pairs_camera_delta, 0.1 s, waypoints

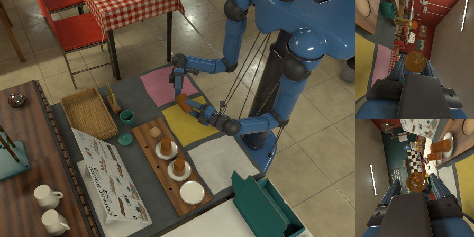R 0 -117 1490, -4 80 -59, -2 59 80, 80. L 48 -58 1451, -85 -44 29, 3 -59 -81, 51. Base. Camera 2130, 3 -59 -81

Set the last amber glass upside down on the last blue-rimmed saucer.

R: position x=-5 y=-6 z=+4 rotation rx=+0.3 ry=-0.1 rz=+0.1 | L: position x=+1 y=+0 z=+0 rotation rx=+0.1 ry=-0.1 rz=+0.1 grip=-4 | base forward=+0 left=+0 turn_left=+0.0
